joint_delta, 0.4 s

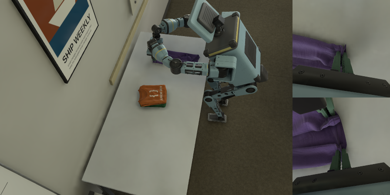R joints 119 11 -74 54 -94 87 -49, 671 -55 18, 1 25 -97, 100 0 1, 6. L joints 123 8 -82 53 84 -91 -45, 663 59 17, 1 -5 -100, 100 -1 1, 6. Torso joints 251. Base. Camera 194 1460 1638, 22 -51 -83, -96 -26 -10

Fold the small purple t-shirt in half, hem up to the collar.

R514497503497506518504501 L515494507493504476503501 B500500500
